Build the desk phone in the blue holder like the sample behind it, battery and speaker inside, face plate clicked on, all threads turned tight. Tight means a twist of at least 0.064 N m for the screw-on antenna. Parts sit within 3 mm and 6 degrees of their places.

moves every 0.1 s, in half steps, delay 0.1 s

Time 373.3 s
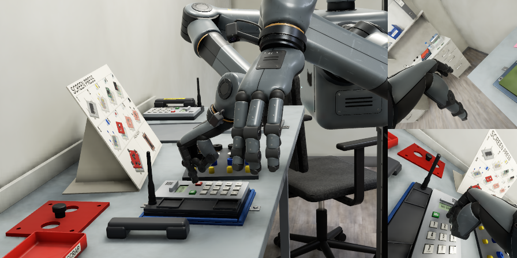C513 R495599563500600500415500552000t523544581i524548624m506544575r487540567e502520634 L521554443501600500540500591096t517513622i529394623m506393625r482393621e608554472

R500468500
R500462500
R501468501
R500480500
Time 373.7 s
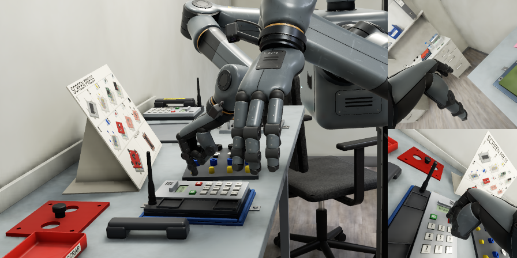C513 R496594563500600500415500552000t523544581i524548624m506544575r487540567e502518635 L521554443501600500541500591096t517513622i529394623m506393625r482393621e608554472

hold
R500500500
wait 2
Rt500500507i501508502m500500504r500500501
Rt498491529i502528505m500505522r500499513
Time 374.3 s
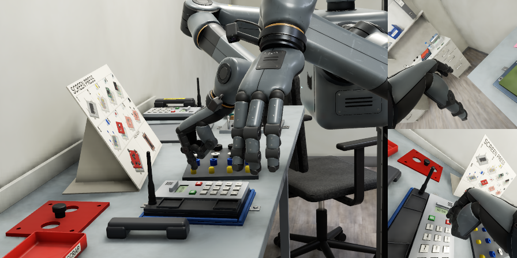C513 R496592563500600500415500552000t523544581i524548624m506544575r487540567e502517635 L521554443501600500540500591096t517513622i529394623m506393625r482393621e608554472

Rt495467541i504541503m500527542r500509537
Rt494449533i504546498m500552543r497545552
Rt496453515i503533495m500553527r495561541
Rt498470501m500539508r496552517
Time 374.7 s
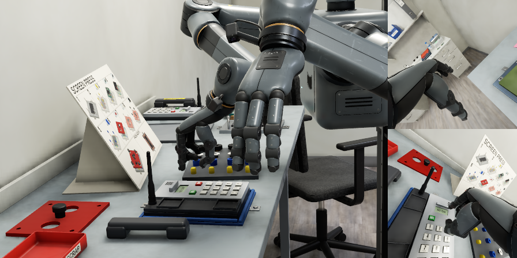C513 R496592563500600500415500552042t519517621i527585628m506567617r487549605e502517635 L521554443501600500540500591096t517513622i529394623m506393625r482393621e608554472

Ri501510497m500519500r497529500
Rr499513498
hold
hold
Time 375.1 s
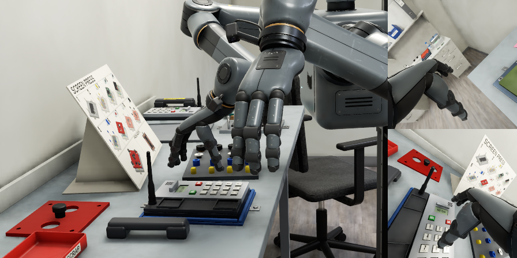C513 R496592563500600500415500552096t517488622i529606623m506606625r482604622e502517635 L521554443501600500540500591096t517513622i529394623m506393625r482393621e608554472

hold
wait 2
R500472500t500509502i500497501m500496500r500497500
R499442499500496500500t500514501i499491501m500491500r501492500e510450507
R493418490500484500500t500516501i499489501m500488500r501489500e520422505
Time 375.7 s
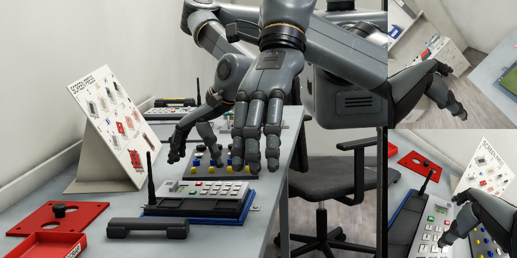C513 R495588563500600500414500552096t517492623i529604624m506605624r482605622e502516636 L521554443501600500540500591096t517513622i529394623m506393625r482393621e608554472

R487406476500470500500t500512500i499488500m500488500r501490499e519432515
R480422463500454500500t500512500i499488500m500488500r501490499e511460520
R474450455500442500500t500506500i499488500m500488500r501489500
R471472452500436500500t500506500i499489500m500489500r501488500e496508521
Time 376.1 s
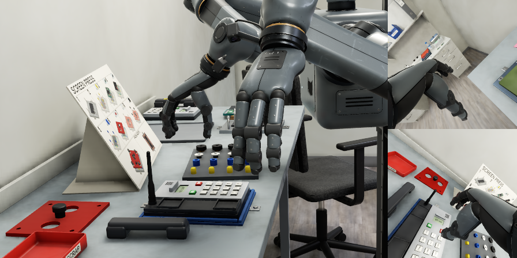C513 R492571557500600500404500527064t517509624i527588625m506589624r483591621e506503639 L521554443501600500540500591096t517513622i529394623m506393625r482393621e608554472

R471486452500434500500t500504500i500495500m500495500r500495500e492520523
R473496451499434499500t500501500i500499500m500501500r500495500e492520520
R473500451499434499500t500505500i500498500m500499500
R473502451497436500500t500501500i500499500m500498500r500498500
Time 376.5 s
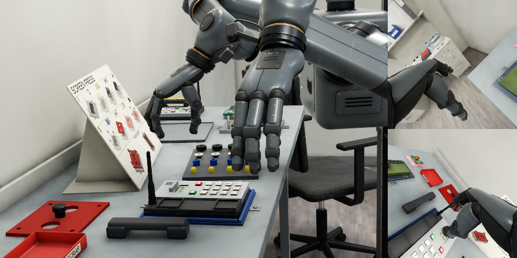C513 R487568546500600501402500479053t517512624i527581625m506583624r484582621e505505642 L521554443501600500541500591096t517513622i529394623m506393625r482393621e608554472

R473504451497434500500t500502500i500498500m500498500r500499500
R473502451499434499500t500499500m500498500
R473504451499436499500e494522492
R473508451499436499500e496522484
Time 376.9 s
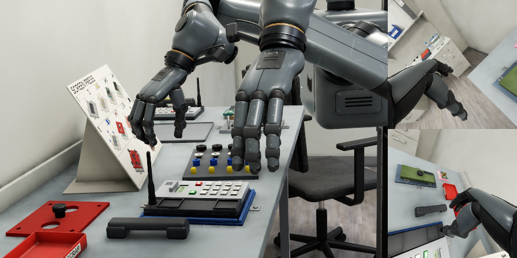C513 R481568536500600501424500436050t517514624i527580625m506581625r484581621e503510644 L521554443501600500540500591096t517513622i529394623m506393625r482393621e608554472

R474514452499436499500e496526476
R474522455497440500500 L500500500
R477530458497446500500
R481542465499454499500
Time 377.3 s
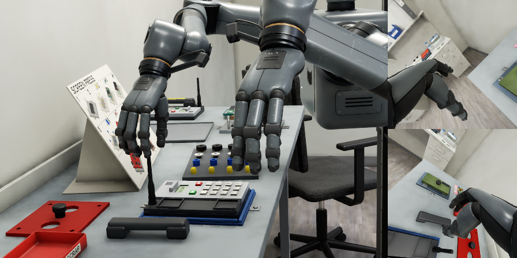C513 R475571526500600500460500409050t517514624i527579625m506580625r484581621e502515638 L521554443501600500540500591096t517513622i529394623m506393625r482393621e608554472

R487550473500464500500
R491556483500476500500
R496560490499486501500
R499564496e500532489
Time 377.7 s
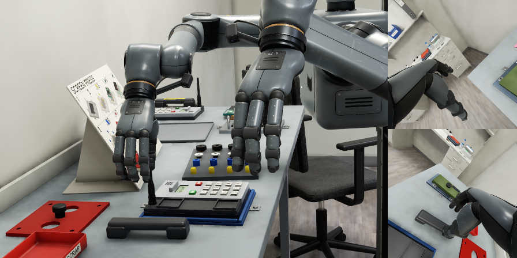C513 R472582521501600500482500402050t517514624i527579625m506580625r484581621e502525631 L521554443501600500540500591096t517513622i529394623m506393625r482393621e608554472

R500562500500498500500e501524493
R501558501
R500550503
R500530500
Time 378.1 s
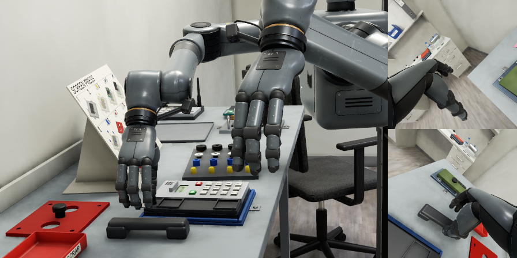C513 R472595520500600500484500401050t517514624i527579625m506580625r484581621e502532629 L521554443501600500540500591096t517513622i529394623m506393625r482393621e608554472

hold
hold
hold
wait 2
R500520497
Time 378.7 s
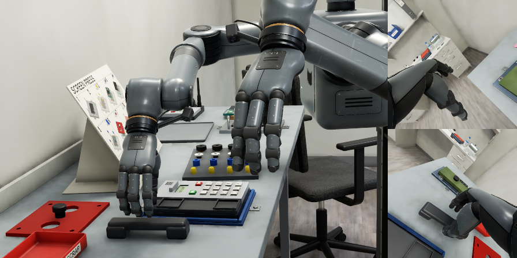C513 R472597520500600500484500401050t517514624i527579625m506580625r484581621e502534628 L521554443501600500540500591096t517513622i529394623m506393625r482393621e608554472

R500540494
R501544496
R501536499
R500520500
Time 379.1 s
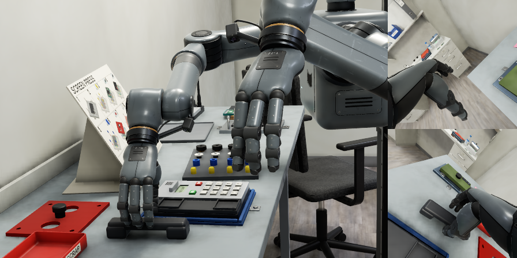C513 R472604519500600500484500401050t517514624i527579625m506580625r484581621e503538627 L521554443501600500540500591096t517513622i529394623m506393625r482393621e608554472

hold
hold
Rt500502500i500497500m500497500r500497500
Rt500505500i500495500m500495500r500495500
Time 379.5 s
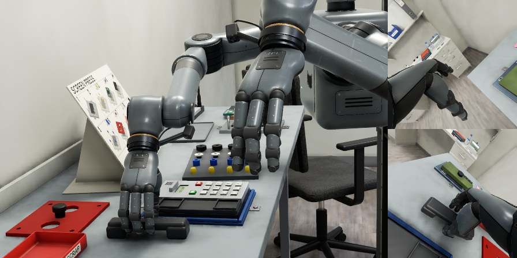C513 R472606519500600500484500401050t517514624i527579625m506580625r484580621e503539626 L521554443501600500540500591096t517513622i529394623m506393625r482393621e608554472

Rm500495500
Rt500504500i500495500m500495500r500495500
Rt500504500i500495500m500495500r500495500
Rt500504500i500495500m500495500r500495500
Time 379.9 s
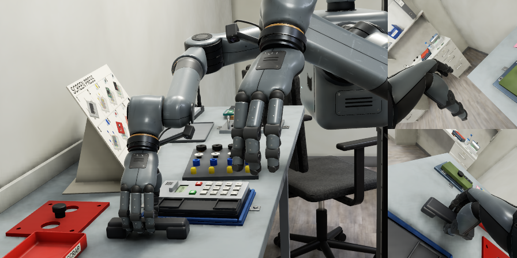C513 R472606519500600500484500401039t517519624i526573625m506574625r485575621e503539626 L521554443501600500540500591096t517513622i529394623m506393625r482393621e608554472

Rt500504500i500495500m500495500r500495500
Rt500504500i500495500m500495500r500495500
Rt499500500i500499500m500499500r500495500
Rt500506499i500497499r500495500
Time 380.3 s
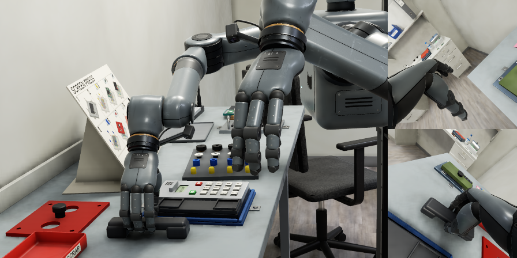C513 R472606519500600500484500401031t517521624i525569625m506569625r485569621e503539626 L521554443501600500540500591096t517513622i529394623m506393625r482393621e608554472

Rt501513497i500495498m500498499r500499500
Rt501518496i499492498m500496498r500498499
Rt501516496r500497499
Rt501516497i499491498m500495499r500497499
hold
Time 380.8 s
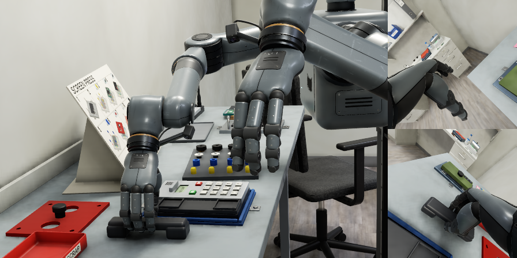C513 R472606519500600500484500401029t517523623i525568624m506568624r486568621e503539626 L521554443501600500540500591096t517513622i529394623m506393625r482393621e608554472

hold
Rt501516496
R500498500
R500490500
R500478500
R500464500e497474503
R503450503
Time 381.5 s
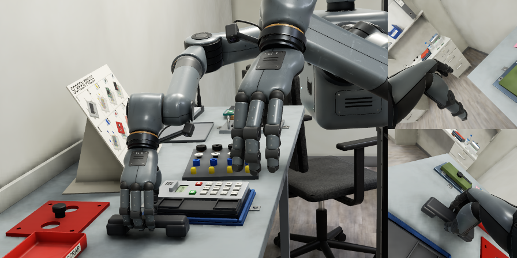C513 R472604519500600500484500401029t517523623i525568624m506568625r486568621e503538627 L521554443501600500540500591096t517513622i529394623m506393625r482393621e608554472

R517440506500502500500
R540440511500504500500
R568460519500504500500
R589486529500506500500
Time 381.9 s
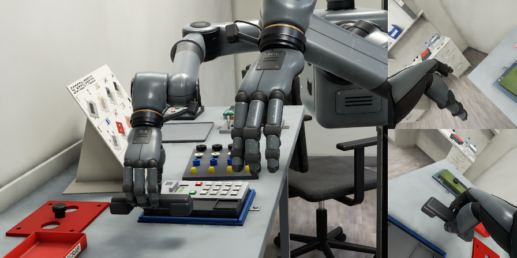C513 R476593520500600500482500402029t517523623i525568624m506568625r486568621e502530630 L521554443501600500540500591096t517513622i529394623m506393625r482393621e608554472

R589498546500506500500e493480558
R577498562500506500500e496482564
R547500569
R522504566500504497500
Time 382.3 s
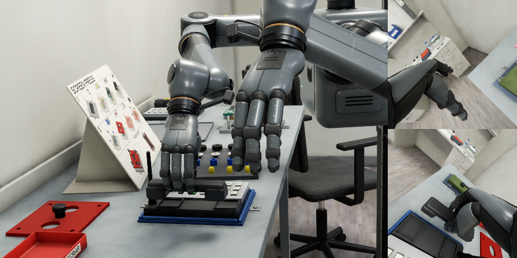C513 R494591529499600499478499402029t517523623i525568624m506568625r486568621e501526643 L521554443501600500540500591096t517513622i529394623m506393625r482393621e608554472

R503514542
R500526520
R500518503
hold
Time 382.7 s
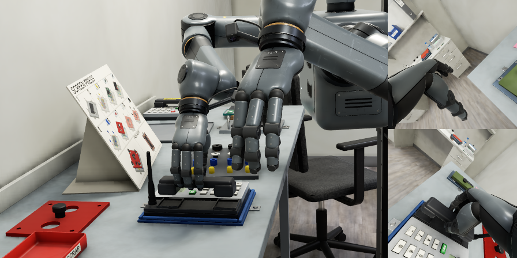C513 R497594539500600499476499403029t517523623i525568624m506568625r486568621e501528652 L521553444501600500541500591096t517513622i529394623m506393625r482393621e608555472

R500500500
hold
hold
hold
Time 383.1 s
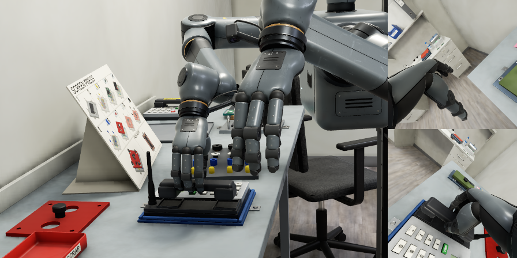C513 R497595539500600499476500403029t517523623i525568624m506568625r486568621e501528652 L521554443501600500540500591096t517513622i529394623m506393625r482393621e608555472

hold
R501506501
R503512503499498501500
R501516504
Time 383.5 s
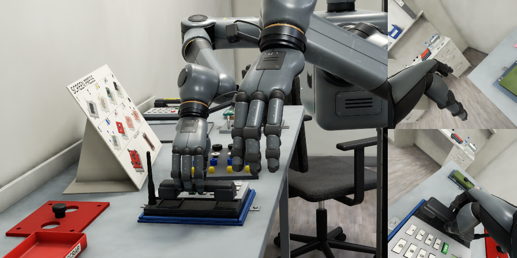C513 R497596539500600499476499403029t517523623i525568624m506568625r486568621e501528652 L521554443501600500540500591096t517513622i529394623m506393625r482393621e608555472

R500512503499500501500
R501506501
hold
R500500500
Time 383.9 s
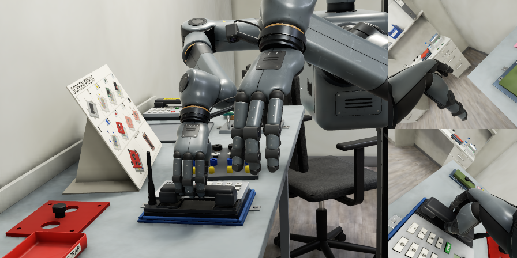C513 R497598539499600499477498403029t517523623i525568624m506568625r486568621e501531652 L521554443501600500540500591096t517513622i529394623m506393625r482393621e608555472

hold
hold
R500502500
R500504500
R500506500
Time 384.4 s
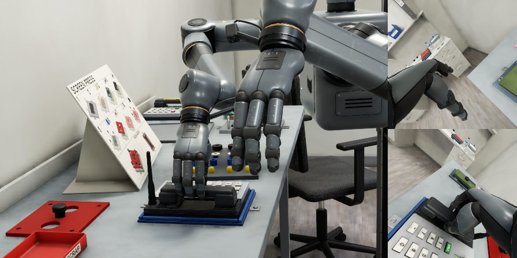C513 R497598539499600499477498403029t517523623i525568624m506568625r486568621e501531652 L521554443501600500540500591096t517513622i529394623m506393625r482393621e608555472

R501506501
R501508501
R501508501
R500498500
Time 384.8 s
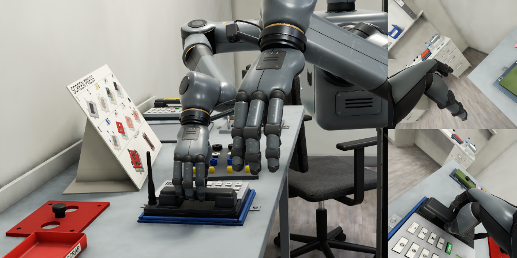C513 R497599539499600498477498403029t517523623i525568624m506569625r486568621e501532652 L521554443501600500540500591096t517513622i529394623m506393625r482393621e608555472

R500498503
hold
hold
hold
hold
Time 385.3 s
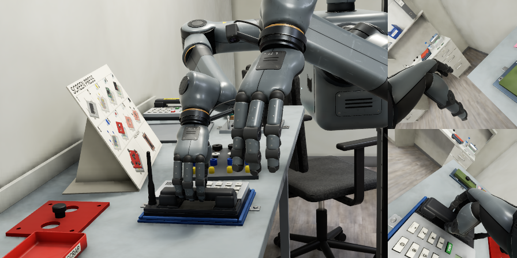C513 R497599539499600498477498403029t516523623i525568624m506569625r485569621e501532652 L521554443501600500540500591096t517513622i529394623m506393625r482393621e608555472

Rt501512498i500493499m500496499r500497499
Rt500505499i500497499m500498499r500499500
Rt500499500i500501500m500501500r500501500
Rt500499500
Rt500499500i500502500m500502500r500502500
Rt500498500i500502500m500502500r500503500
Rt500495500i501506500m500506500r499506500
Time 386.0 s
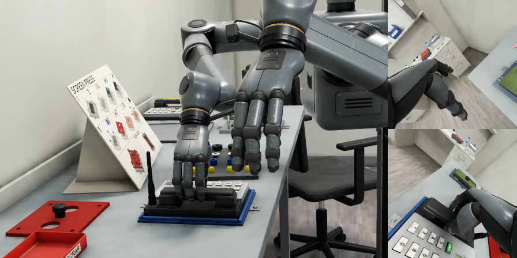C513 R497599539499600499477498403033t516521624i526570625m506570625r485570621e501532652 L521554443501600500540500591096t517513622i529394623m506393625r482393621e608555472

Rt500492500i501509500m500509500r499509500
Rt501494500
hold
hold
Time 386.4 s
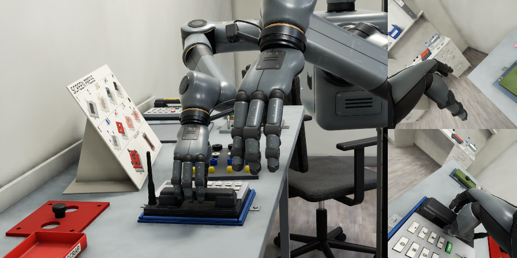C513 R497599540499600499477498403048t516514624i526578625m506579625r485579621e501532652 L521554443501600500541500591096t517513622i529394623m506393625r482393621e608555472

hold
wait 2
R500472500
R499440501
R490408513500504500500
